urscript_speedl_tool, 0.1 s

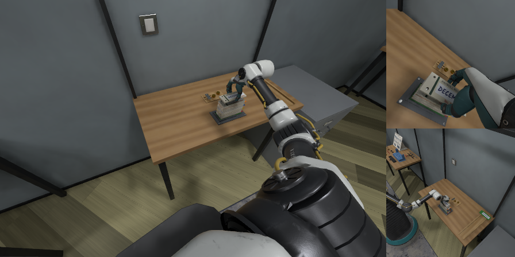R 223 519 669, -1 100 0, -41 0 91, 52, tips 16 13 124, 24 80 125, 6 80 125, -10 43 56, -22 42 51. Base. Head -34 49. Camera 662, 1 77 64, 100 -1 0

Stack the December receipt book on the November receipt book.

speedl(in_tool([0.002, -0.002, 0.029, 0.00, 0.00, 0.00]), a=5)
rq_move(157)
set_thumb([0.000, 0.000, 0.000])
set_index([0.000, 0.000, 0.000])
set_middle([0.000, 0.000, 0.000])
set_ring([0.000, 0.000, 0.000])
set_little([0.000, 0.000, 0.000])
set_base([0.000, 0.000, 0.00])
set_head([0.00, 0.00])
